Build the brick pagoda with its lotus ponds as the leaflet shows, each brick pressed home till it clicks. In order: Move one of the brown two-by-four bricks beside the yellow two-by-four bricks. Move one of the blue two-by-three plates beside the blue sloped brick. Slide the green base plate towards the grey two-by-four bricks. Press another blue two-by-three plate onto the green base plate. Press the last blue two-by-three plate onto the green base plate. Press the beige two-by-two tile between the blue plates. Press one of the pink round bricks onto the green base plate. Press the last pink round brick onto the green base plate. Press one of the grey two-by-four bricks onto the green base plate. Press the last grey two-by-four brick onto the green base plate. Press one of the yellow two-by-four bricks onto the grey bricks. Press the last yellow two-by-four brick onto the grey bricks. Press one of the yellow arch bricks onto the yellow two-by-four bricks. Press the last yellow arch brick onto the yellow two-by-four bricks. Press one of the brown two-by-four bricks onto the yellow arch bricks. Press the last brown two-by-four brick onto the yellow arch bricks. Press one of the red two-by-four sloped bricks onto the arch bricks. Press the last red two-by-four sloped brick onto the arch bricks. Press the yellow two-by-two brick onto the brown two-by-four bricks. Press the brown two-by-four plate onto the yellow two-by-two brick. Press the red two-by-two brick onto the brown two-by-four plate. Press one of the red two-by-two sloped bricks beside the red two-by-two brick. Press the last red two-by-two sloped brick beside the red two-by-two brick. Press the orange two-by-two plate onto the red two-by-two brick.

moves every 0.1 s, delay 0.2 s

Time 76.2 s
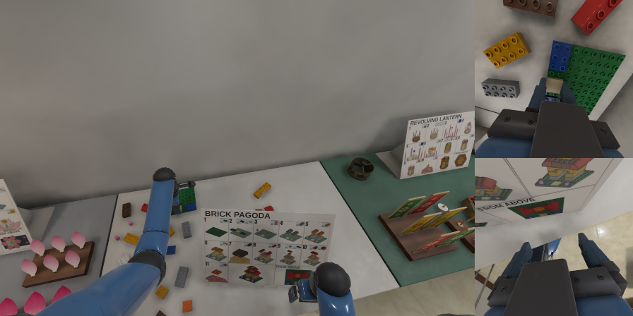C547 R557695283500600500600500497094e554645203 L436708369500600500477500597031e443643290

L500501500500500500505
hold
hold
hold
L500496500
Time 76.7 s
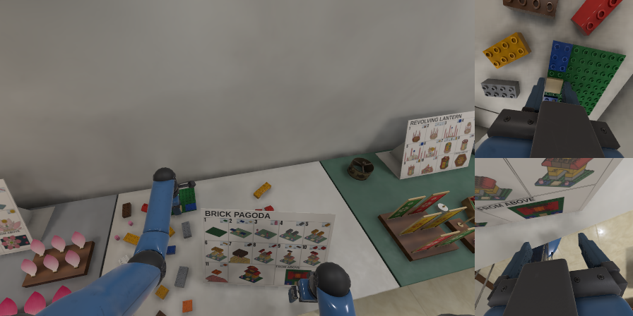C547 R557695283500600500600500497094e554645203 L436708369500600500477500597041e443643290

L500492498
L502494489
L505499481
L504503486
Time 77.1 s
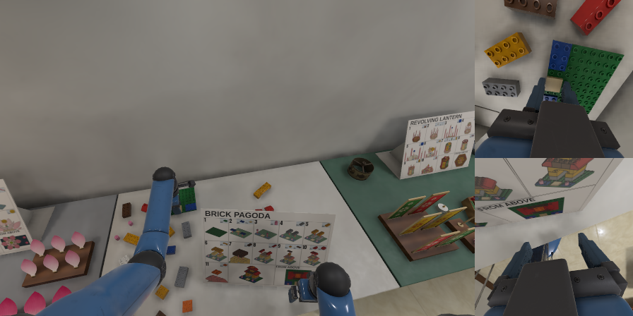C547 R557695283500600500600500497094e554645203 L436707369500600500477500597036e443643289

L501505495
L500509500
L500513500
L500513500
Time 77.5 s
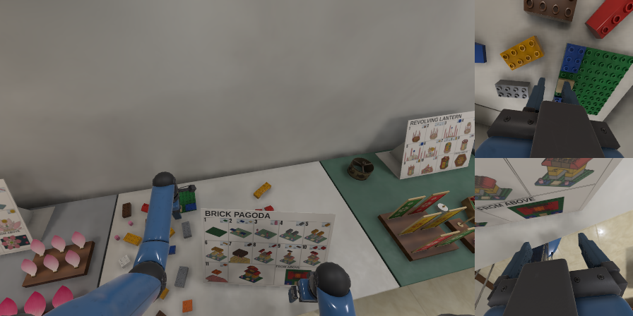C547 R557695283500600500600500497094e554645203 L437708364500600501477499597035e444646284

L500510499
L500506499
L500502499
L500501499
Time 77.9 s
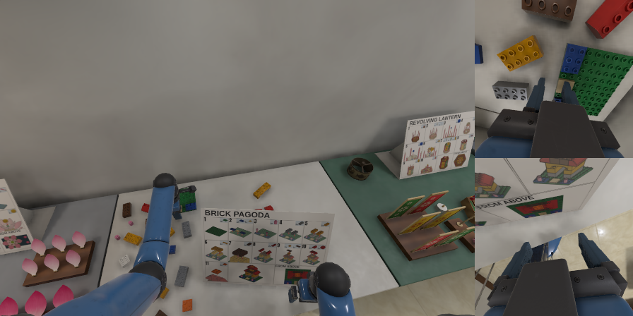C547 R557695283500600501600500497094e553645204 L436709365499600502477498597035e444646285

hold
hold
L497494499
L492488498
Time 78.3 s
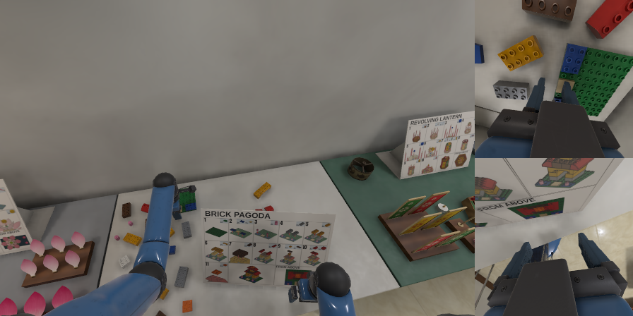C547 R557695283500600500600500497094e554645203 L437708363500600501477499597036e444646283

L476487496
L458490492
L446491488
L441492487
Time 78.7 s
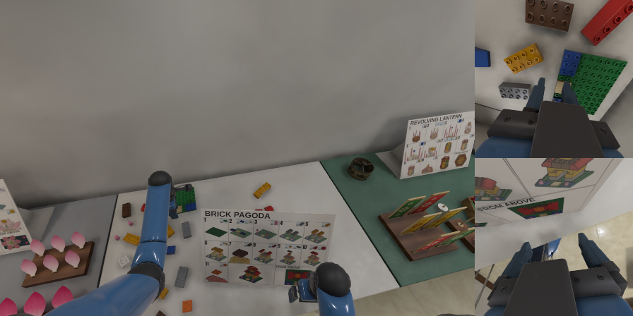C547 R557695283500600500600500497094e554645203 L432704362500600500477500597036e442647283

L440493487
L442494488
L450495490
L461497491
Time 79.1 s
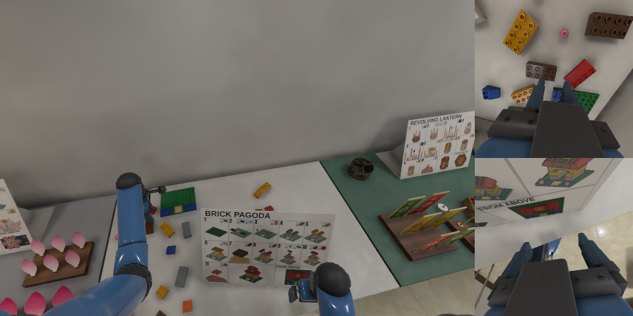C547 R557695283500600500600500497094e554645203 L407701357501600500477500597036e434646282

L474500494
L486503497
L494503499
hold
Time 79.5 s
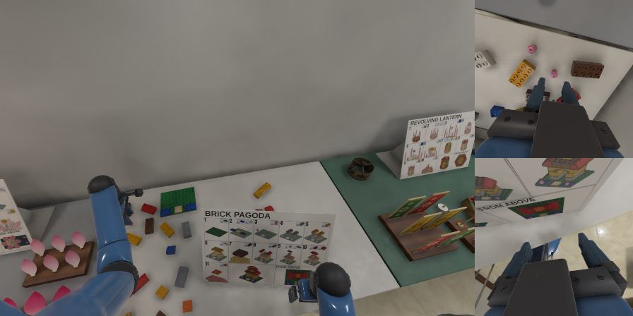C547 R557695283500600500600500497094e554645203 L389700353501600500477500597036e427644283

hold
hold
hold
L500500500500500500494
hold
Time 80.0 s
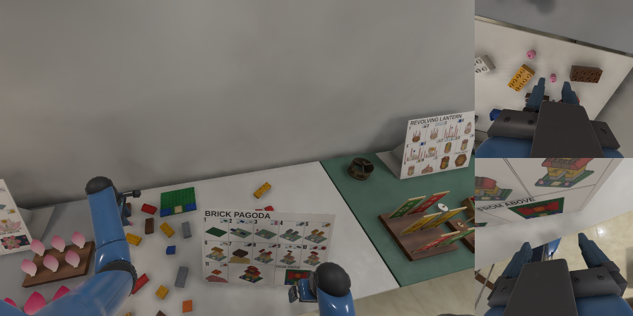C547 R557695283500600500600500497094e554645203 L387701353500600500477500597036e426644283

hold
hold
L501500500
L501506499
L501514499
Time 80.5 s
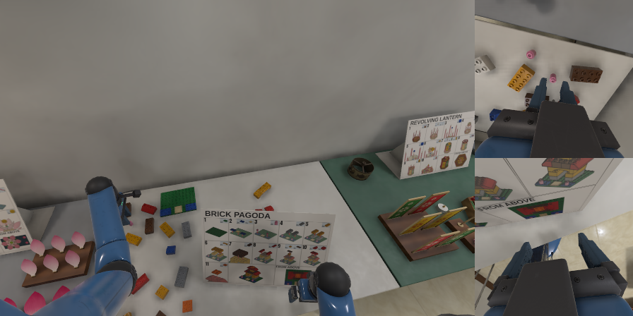C547 R557695283500600500600500497094e554645203 L387701353500600500477500597030e426644283

L501516499
L500514500
L500511500
L500507500
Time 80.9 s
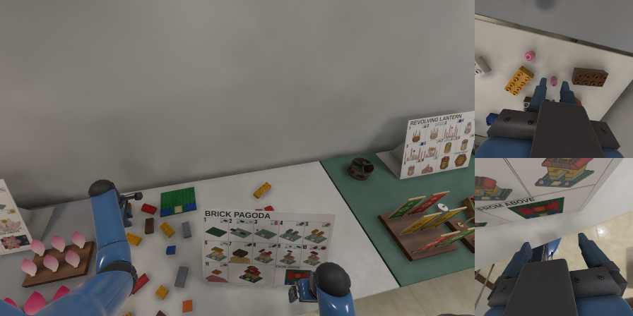C547 R557695283500600500600500497094e554645203 L388706353500600500477500597030e427644283

hold
hold
hold
L500500500
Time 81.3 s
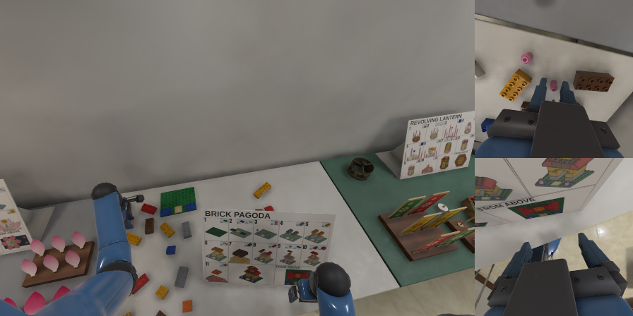C547 R557695283500600500600500497094e554645203 L388709353500600500477500597030e426644283

L500500500500500500470
hold
hold
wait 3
L500498500
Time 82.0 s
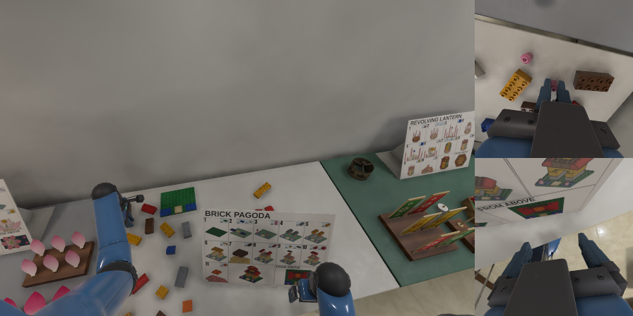C547 R557695283500600500600500497094e554645203 L388709353500600500477500597014e426644283

L502492501
L506484502
L522480506
L539480512
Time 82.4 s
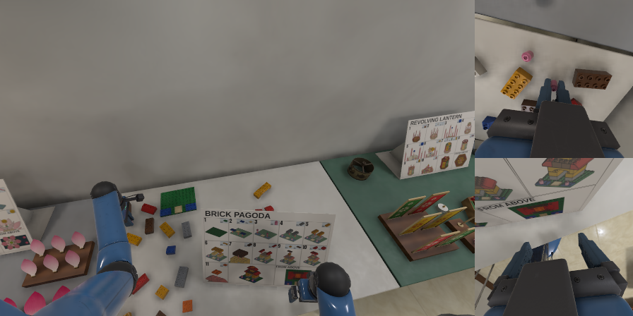C547 R557695283500600500600500497094e554645203 L388707353500600500477500597014e427644283

L551486516
L556493518
L550498516
L540499513
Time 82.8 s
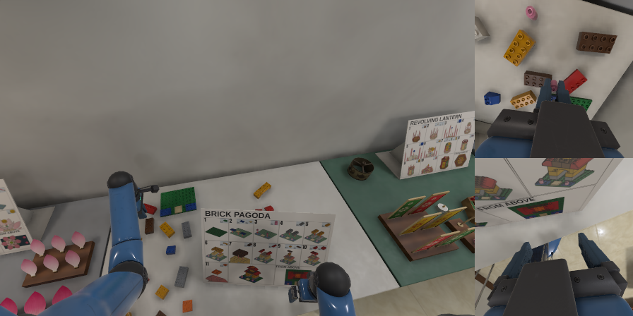C547 R557695283500600500600500497094e554645203 L406699359500600500477500597014e433645283

L526502509
L514504504
L506503501
hold
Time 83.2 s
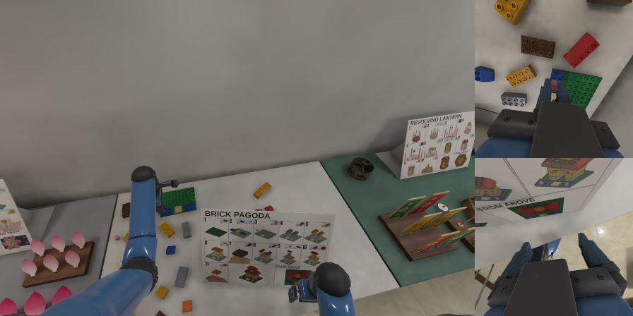C547 R557695283500600500600500497094e554645203 L422700364500600500477500597014e439645286

hold
L500507501
L500513501
L500511500
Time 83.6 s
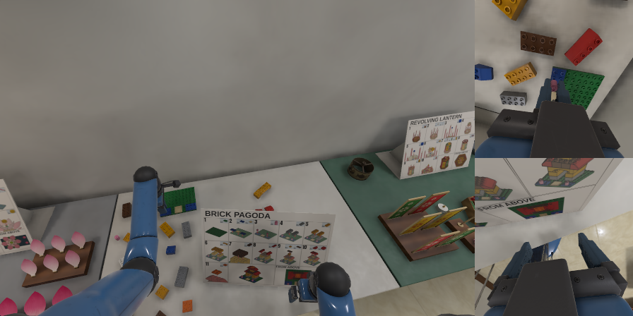C547 R557695283500600500600500497094e554645203 L423701364500600500477500597014e439645286

L499507500
hold
L500501500
hold
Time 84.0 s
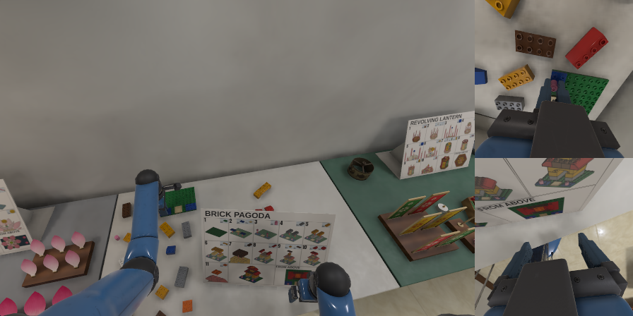C547 R557695283500600500600500497094e554645203 L423705364500600500477500597014e439645286

hold
L500505500
L500510500
L500508500
hold
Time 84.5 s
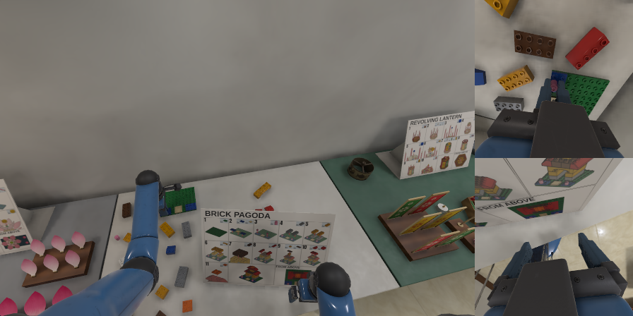C547 R557695283500600500600500497094e554645203 L422706364500600500477500597014e439645286

L500504500
L500501500
L500500500
hold
